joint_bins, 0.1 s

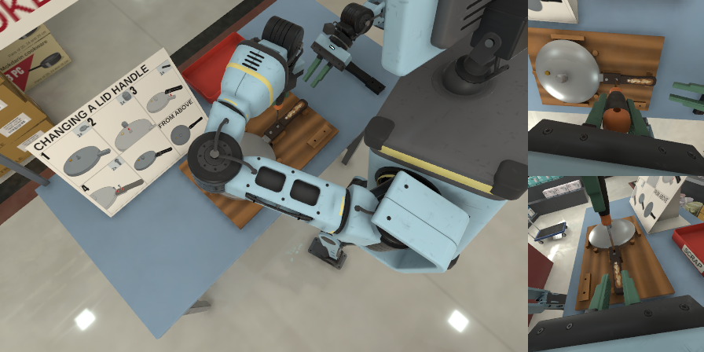R joints 67 62 -67 129 -88 36 -29, 378 -98 127, 15 83 -53, 98 -18 1, 20. L joints 114 21 -89 107 -82 92 66, 403 42 197, -1 1 -100, -34 -94 -1, 33. Torso joints 479. Base. Camera 147 487 952, 20 -29 -94, -83 -56 0

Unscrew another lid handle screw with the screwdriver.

128 128 128 128 128 128 128 47 126 128 130 128 127 130 83 1 128 128 128 128
